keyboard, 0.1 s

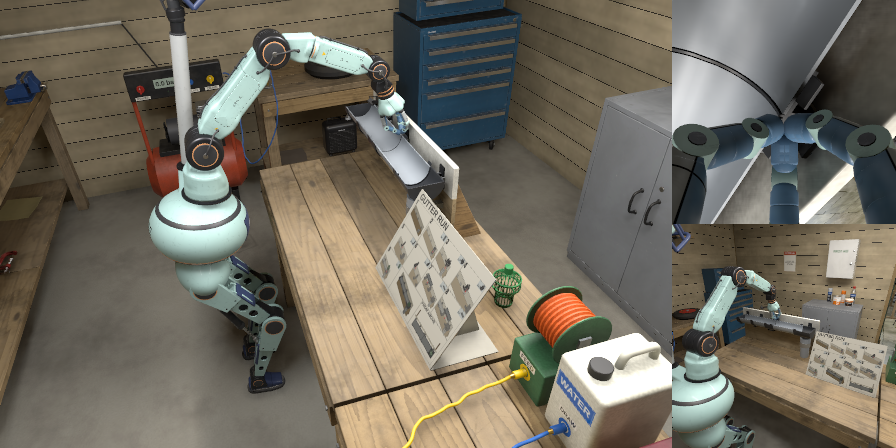R 178 795 1660, 33 94 10, 90 -35 25, 0, tips 0 -9 145, 8 4 145, -6 4 144. Base. Camera 1068, -4 58 81, 100 6 0

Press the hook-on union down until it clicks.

> a7 r3 w10 k1 q2 j1 x1 thumb 0 1 0 index -1 -1 -1 middle 1 -1 -1
